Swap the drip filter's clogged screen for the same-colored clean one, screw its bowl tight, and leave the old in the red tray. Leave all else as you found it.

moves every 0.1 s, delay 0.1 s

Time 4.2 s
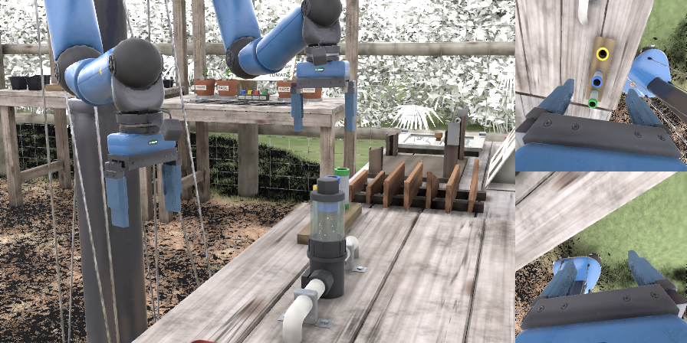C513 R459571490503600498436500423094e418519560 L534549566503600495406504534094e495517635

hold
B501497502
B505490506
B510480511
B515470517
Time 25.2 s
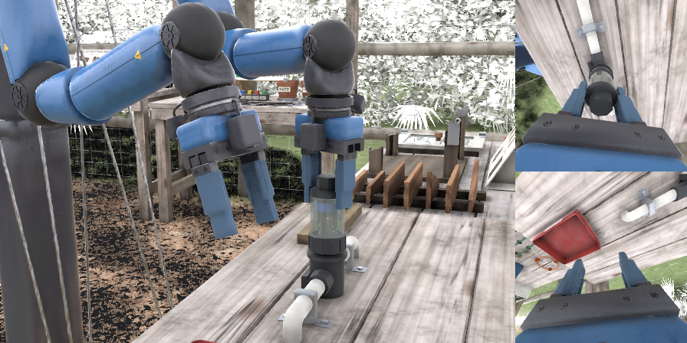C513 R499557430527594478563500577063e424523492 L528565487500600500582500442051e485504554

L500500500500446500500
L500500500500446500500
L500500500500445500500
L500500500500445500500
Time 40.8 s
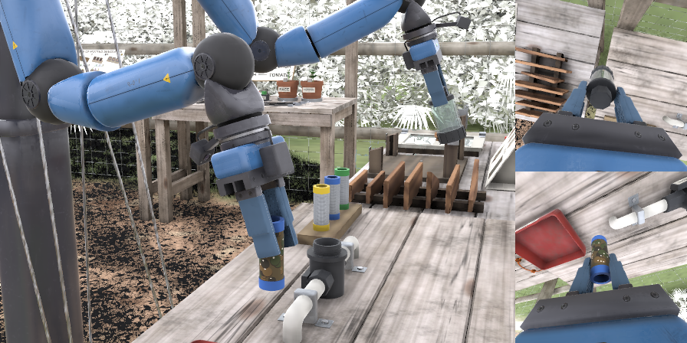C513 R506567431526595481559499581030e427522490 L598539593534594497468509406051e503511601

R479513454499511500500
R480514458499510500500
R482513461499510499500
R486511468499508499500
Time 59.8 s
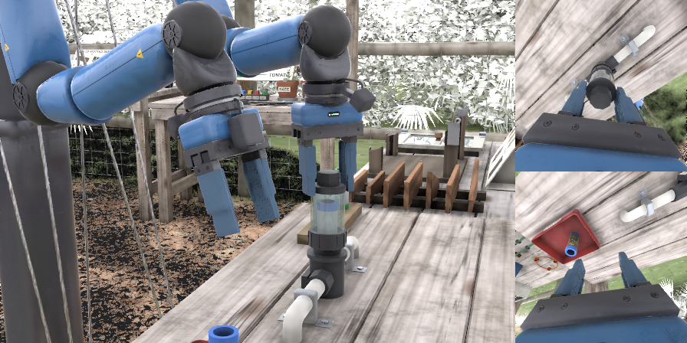C513 R500556431527594478563500578062e424523492 L528561486503600498405502469051e483505555

hold
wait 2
L500501500500500500513
hold
hold
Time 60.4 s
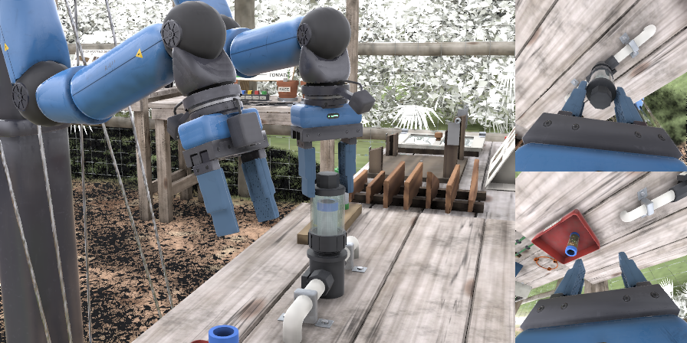C513 R500556431527594478563500578062e424523492 L528561486503600498405502469051e483505555

hold
hold
L500502500500500501500
L500505500501500502500
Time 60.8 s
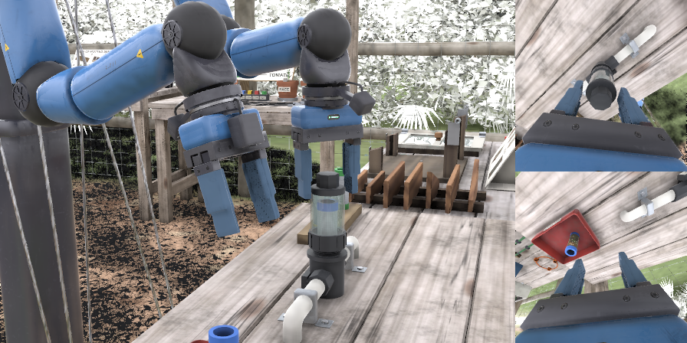C513 R500556431527594478563500578062e424523492 L528561486503600498405502469064e483505555

L500507501
L499506501501500502500
hold
L500500499
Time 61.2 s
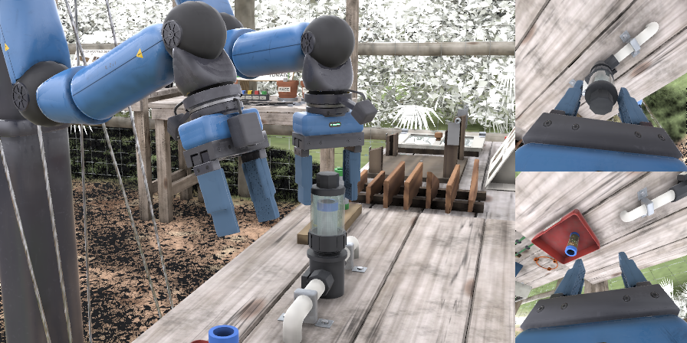C513 R500556431527594478563500578062e424523492 L528564487500600500405500469064e484504554

L500500500
L500500500500500500473
hold
hold
hold
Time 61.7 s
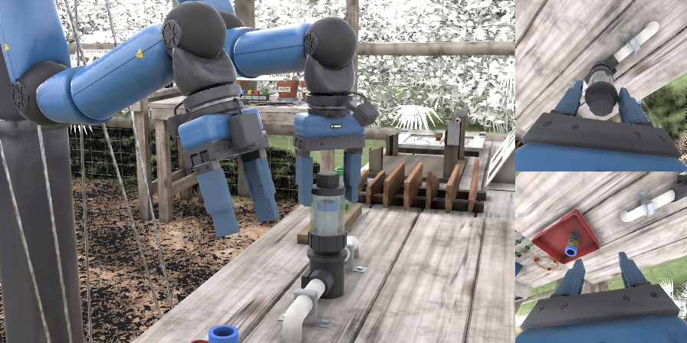C513 R500556431527594478563500578062e424523492 L528564487500600500405500469064e485504554

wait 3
L500501500
hold
hold
L500501500500523500500
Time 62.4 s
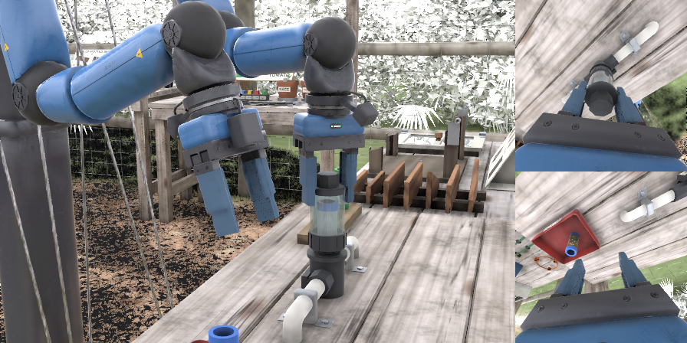C513 R500556431527594478563500578062e424523492 L528564486500600500405500469051e485504554

L500502500500546500500
L500502500500554500500
L500502500500555500500
L500502500500555500500
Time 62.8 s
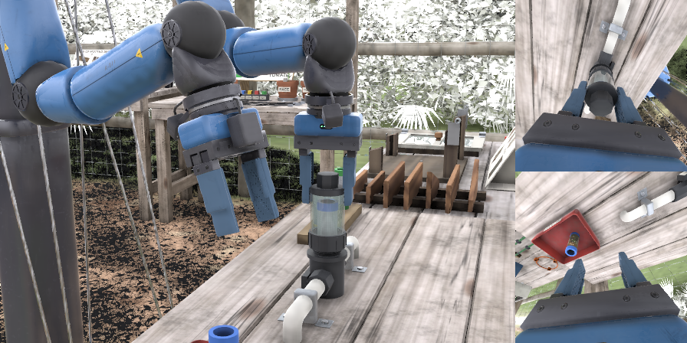C513 R499556431527594478563500578062e424523492 L528564486500600500405500532051e485504553

L500502500500555500500
L501502500499555500500
L501502500499555500500
L501502500500555500500
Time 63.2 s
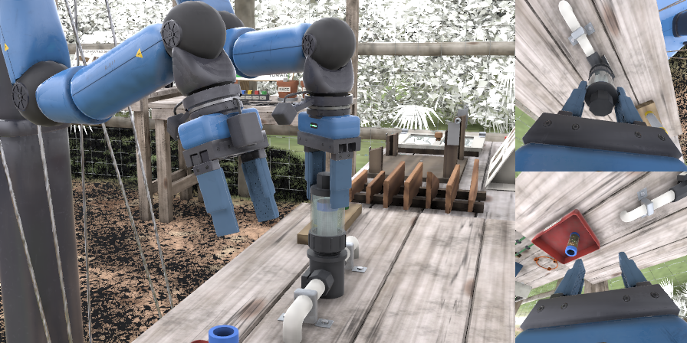C513 R499556431527594478563500578062e424523492 L528564487500600500470500595051e485504554

L501502500500555500500
L501502500500555500500
L501502500500555500500
L501502500500556500500
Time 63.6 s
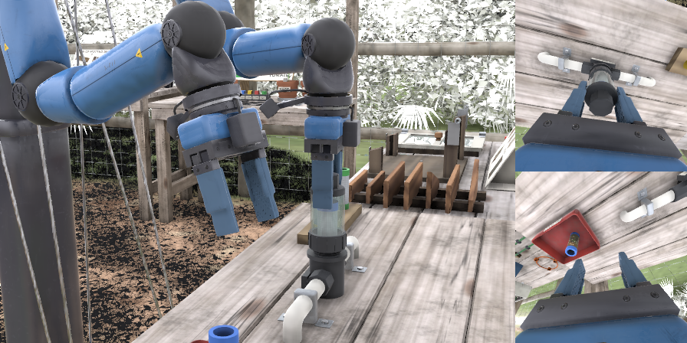C513 R499556431527594478563500578062e424523492 L528564487500600500541500591051e485504554

L500502500500556500500
L500502500500555500500
L500502500500555500500
L500502500500555500500
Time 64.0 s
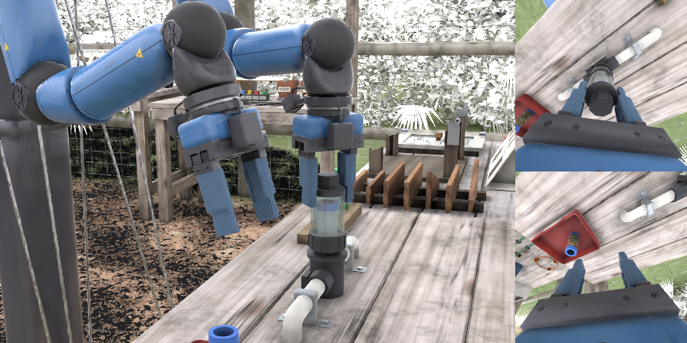C513 R500556431527594478563500578062e424523492 L528565487500600500598500521051e484504554

L500502500500556500500
L500502500500555500500
L500502500500555500500
L500502500500556500500
